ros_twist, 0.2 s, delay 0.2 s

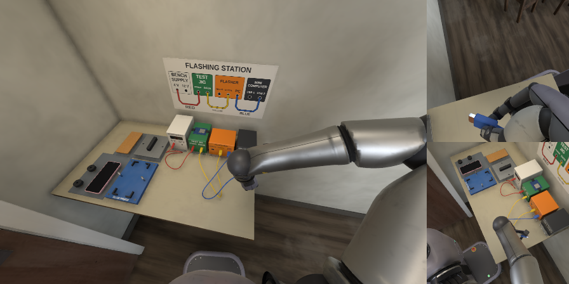R 405 -109 145, 75 -1 -67, -61 -43 -67, 0, tips 13 30 104, 14 47 105, 6 38 52, -8 36 47. Base. Camera 129 3 622, 67 4 -75, 5 -100 0

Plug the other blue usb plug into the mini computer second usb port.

twist: {linear: {x: 0.117, y: -0.055, z: -0.147}, angular: {x: 0.69, y: -0.52, z: 0.50}}
gripper: {position: 0.000}
thumb: {thumb_x: 0.000, thumb_y: 0.000, thumb_z: 0.000}
index: {index_x: 0.000, index_y: 0.000, index_z: 0.000}
middle: {middle_x: 0.000, middle_y: 0.000, middle_z: 0.000}
ring: {ring_x: 0.000, ring_y: 0.000, ring_z: 0.000}
cmd_vel: {linear: {x: 0.000, y: 0.000}, angular: {z: 0.00}}
